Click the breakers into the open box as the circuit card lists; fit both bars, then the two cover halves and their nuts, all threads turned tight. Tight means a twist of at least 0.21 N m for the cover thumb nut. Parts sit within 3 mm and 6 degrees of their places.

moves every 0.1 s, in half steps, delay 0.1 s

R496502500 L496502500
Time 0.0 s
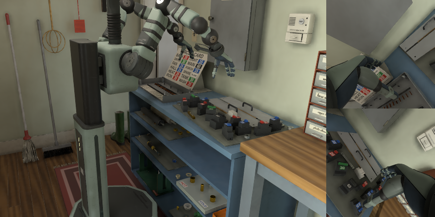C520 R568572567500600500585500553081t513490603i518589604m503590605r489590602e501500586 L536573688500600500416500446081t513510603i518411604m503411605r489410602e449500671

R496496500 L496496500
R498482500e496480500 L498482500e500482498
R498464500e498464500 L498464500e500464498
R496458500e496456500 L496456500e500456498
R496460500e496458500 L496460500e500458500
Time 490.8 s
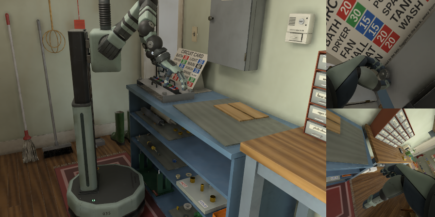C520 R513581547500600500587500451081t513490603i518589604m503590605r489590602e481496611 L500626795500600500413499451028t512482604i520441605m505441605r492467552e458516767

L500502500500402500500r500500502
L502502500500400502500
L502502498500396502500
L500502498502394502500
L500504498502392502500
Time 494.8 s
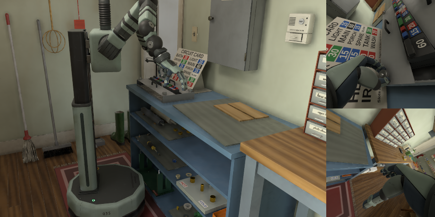C520 R513581547500600500587500451081t513490603i518589604m503590605r489590602e481496611 L499626794500600500419500559019t514477604i520446605m505444605r492464547e455530778

L502500502500566498500
L502500500500564498500
L502500500502564498500
L502500500502562498500
L500500500500538500500
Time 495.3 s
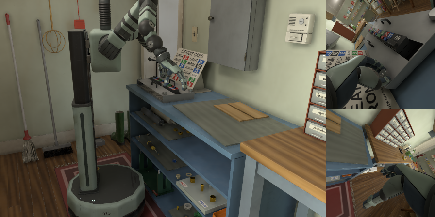C520 R513580548500600500587500451081t513490603i518589604m503590605r489590602e481496611 L500626794500600500472500596018t518476604i520445605m505446604r492464547e453550783

L498500500500514500500t493468484m500515493r500499500
L498500498
hold
L498500498500500500500
hold
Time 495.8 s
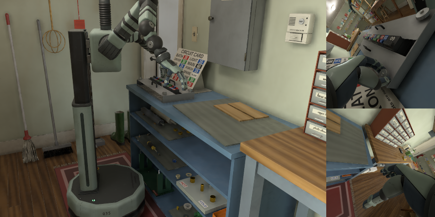C520 R513580547500600500587500451081t513490603i518589604m503590605r489590602e481496611 L500626795500600500478500597019t516476604i520444605m506445605r492464547e452552783

Lt494468485i498518494
hold
hold
L496500496500500500500t495477491i498513496m499511496
L496500496500494500500t499493498i499504499m500503499
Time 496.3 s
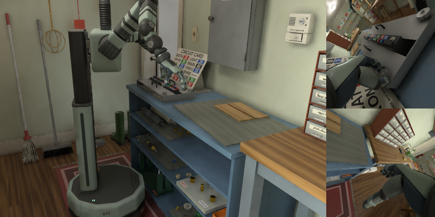C520 R513581547500600500587500451081t513490603i518589604m503590605r489590602e481496611 L500626795500600500477500597019t515476604i521445605m506445605r492463547e452552783

L498500494500476500500t501500500i499500500m500500499e506458494
L498500494500456500500t502500500i499499500m501499500
L500500494500428500500t501500500i500498500
L500500498500404502500m500499500
L496500500500394502500t503500499i500496500m500497500
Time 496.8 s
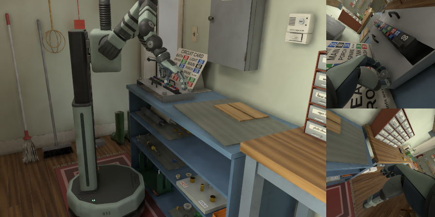C520 R513580548500600500587500451081t513490603i518589604m503590605r489590602e481496611 L500626794500600500430500571025t514481605i521443605m506444605r492463547e455535779

L496500500502400500500i500498500
L496500498502438500500
L498500500500478500500t500501500r500501501
Lt499501500r500501503
Lr500501503
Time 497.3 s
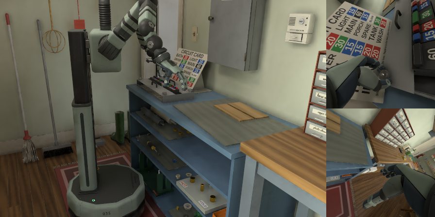C520 R513581547500600500587500451081t513490603i518589604m503590605r489590602e481496611 L500625795500600500405500530028t516481604i521441605m506441605r492464547e455525775

Lt497500501i499503500m499501501r500502508
L500502498t497496501i499506500m499504501
L502504498m499505500
Lt499495500i500506500m500506500
Lt499500500i500500499m500506500
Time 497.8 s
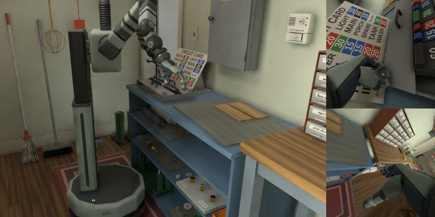C520 R513581547500600500587500451081t513490603i518589604m503590605r489590602e481496611 L500626795500600500405500530023t513481605i520445606m505445606r492466556e455526775

Lt500492498i500504498m500503498
Lt502478493i498511496m500509495r500500498
L498502500500502500500t504465485i498517494m499514492
L498502498r500500497
hold
Lt503467485i496518493m500515493r500500498
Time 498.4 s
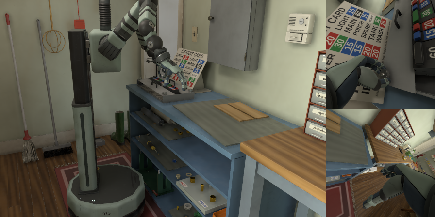C520 R513581547500600500587500451081t513490603i518589604m503590605r489590602e481496611 L500626795500600500405500531019t514478604i520446605m504447605r492466552e455526775

Lt503466485r500500498
Lt503466484i496519493r500500498
Lr500500498
L500502500500504500500
L500502500500514500500r500500498
L500500500502524500500
L500502500502530500500
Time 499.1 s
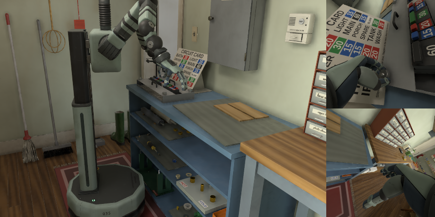C520 R513581547500600500587500451081t513490603i518589604m503590605r489590602e481496611 L500626795500600500409500541019t515478604i520446605m503447604r492466549e456527776

L500502498500532498500t501466484r500499498
L498502498500532498500
L498502498500532500500
L498502498500532500500
L498502498500532500500t497466484i498520492r499499500
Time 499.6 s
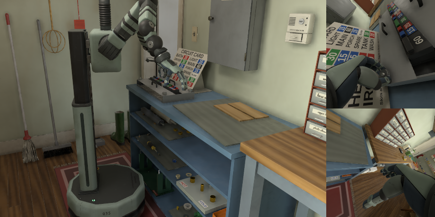C520 R513581547500600500587500451081t513490603i518589604m503590605r489590602e481496611 L500626795500600500425500566018t518478604i519445606m503449604r492465547e455534778

L498502496500534500500
L498502496500532500500
L498500500500490500500t493466484m502512494
hold
hold
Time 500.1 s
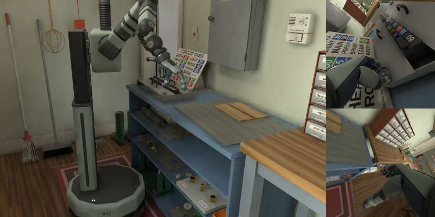C520 R513580547500600500587500451081t513490603i518589604m503590605r489590602e481496611 L500626794500600500431500572018t518477604i522447605m504447605r491464547e455537779

Lt494467485m500516493
hold
L502500500502506498500
L502500500502518498500
L502498502500528500500t494466484i495517493m499516492
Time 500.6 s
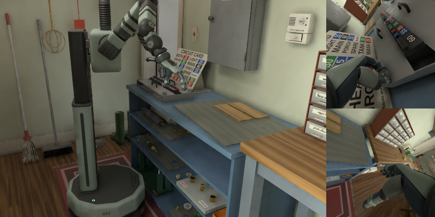C520 R513581547500600500587500451081t513490603i518589604m503590605r489590602e481496611 L500626794500600500435500576018t516478604i522447605m506446605r491464547e455537779

L504498502500532500500
L504500502502532498500
L502498500502534498500
L502498500500534498500
L502500500500534498500i498520492m499515493
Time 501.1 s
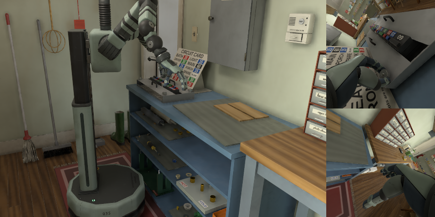C520 R513581547500600500587500451081t513490603i518589604m503590605r489590602e481496611 L500626794500600500461500592019t514478604i519445605m506446605r491464547e454546782

L500498498500534498500
L500498498500532500500
L500500500502530500500
L498500498500494500500
Lt494467484
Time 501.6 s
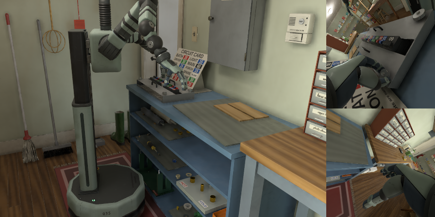C520 R513581547500600500587500451081t513490603i518589604m503590605r489590602e481496611 L500626794500600501482499598020t515478604i518444606m506447605r491464547e452554783

hold
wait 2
Lt498474490i500516494m499512495
Lt498491498i500506499m500504499
Lt500501500i499500500m500499500
Li499499500
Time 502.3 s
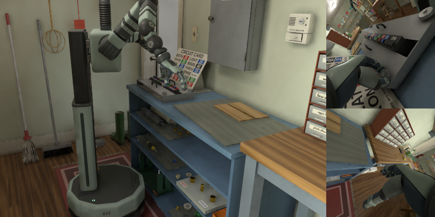C520 R513581547500600500587500451081t513490603i518589604m503590605r489590602e481496611 L500626794500600500475500597021t514478604i519444606m506446605r491464547e453553783

Lt499500500i499499500m500499500
Lt499500500i499499500m500499500
Lt499502500i499497500m500497500
Lt498506499i500493499m500493499r500501502
Lt498509499i501490499m500489499r500501504
L498502498t499507500i502493500m500491500r501502505
Li502497500m500495500r501501505
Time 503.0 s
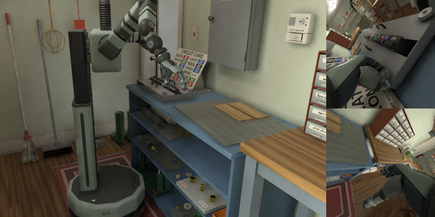C520 R513581547500600500587500451081t513490603i518589604m503590605r489590602e481496611 L500626794500600500476500597039t513486604i518435605m506436605r491465550e453553783

Lt500501500r500501504
Lm499500500r500500503
Lt500499500
L498500498
L498496498
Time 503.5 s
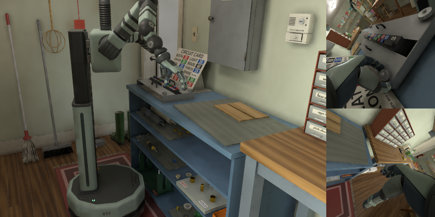C520 R513581547500600500587500451081t513490603i518589604m503590605r489590602e481496611 L500626794500600500476500597043t513488604i520433605m505433605r492466555e452553783

L498490498
L498482496
L500476496e500466498
L500484498
hold
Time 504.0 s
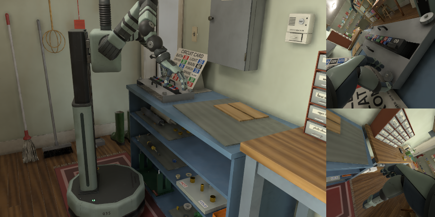C520 R513581547500600500587500451081t513490603i518589604m503590605r489590602e481496611 L500622794500600500476500597042t513488604i520433605m505433605r492466555e452548783

hold
hold
L498474498t500504500i500496500m500497500
L498446494m500496500e494442498
L489418485500490500500e493402487
L478404476500478500500e486370471
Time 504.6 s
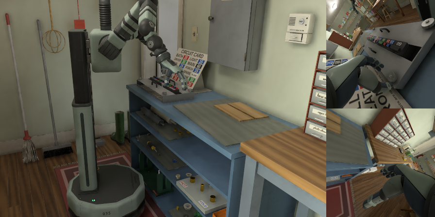C520 R513580548500600500587500451081t513490603i518589604m503590605r489590602e481496611 L500614794500600500474500597048t513491604i520430605m505430605r492466555e452536782

L465410465500462500500e484358451
L453424458500450502500e483364433
L451436460500448502500e477386432
L453450466498452500500e475410438
L464466473498462500500e484438447
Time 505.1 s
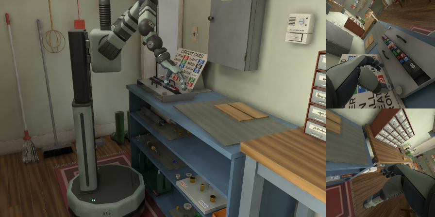C520 R513581547500600500587500451081t513490603i518589604m503590605r489590602e481496611 L489591785501600501438500578050t513492604i520430605m505429605r492466555e447503765

L477478482498474502500e493462458
L487490489500486502500e494478476
Le495490490
hold
hold
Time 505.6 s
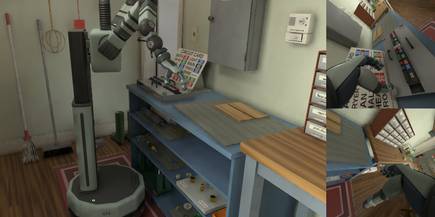C520 R513581547500600500587500451081t513490603i518589604m503590605r489590602e481496611 L485587782500600500425500566050t513492604i520430605m505429605r492466555e446498760

hold
hold
L498500498
L496500498
L496500498
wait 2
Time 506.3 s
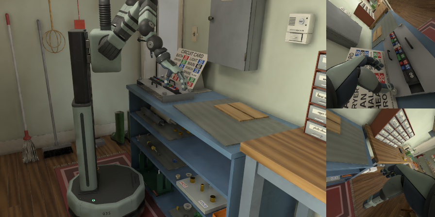C520 R513581547500600500587500451081t513490603i518589604m503590605r489590602e481496611 L485586781500600500425500566050t513492604i520430605m505429605r492466555e446498760

hold
hold
hold
hold
hold
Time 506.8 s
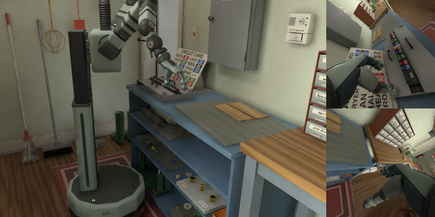C520 R513581547500600500587500451081t513490603i518589604m503590605r489590602e481496611 L485586781500600500425500566050t513492604i520430605m505429605r492466555e446498759

hold
hold
hold
hold
hold
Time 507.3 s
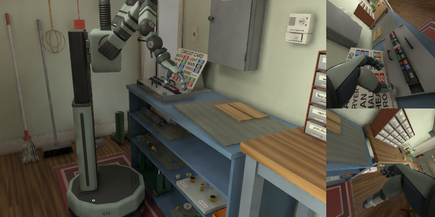C520 R513581547500600500587500451081t513490603i518589604m503590605r489590602e481496611 L485586781500600500425500566050t513492604i520430605m505429605r492466555e446498759

done
